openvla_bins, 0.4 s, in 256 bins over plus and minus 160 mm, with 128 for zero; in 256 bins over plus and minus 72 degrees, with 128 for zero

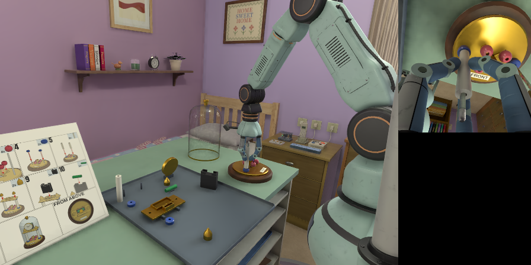R 194 97 981, -2 97 26, 72 -17 68, 13, tips 0 -15 147, 13 7 146, -12 6 147. Base. Camera 1298, 3 -96 -27

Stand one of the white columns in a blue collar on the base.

128 129 128 128 128 128 40 128 117 131 136 133 130 118 135 131 128 128 128
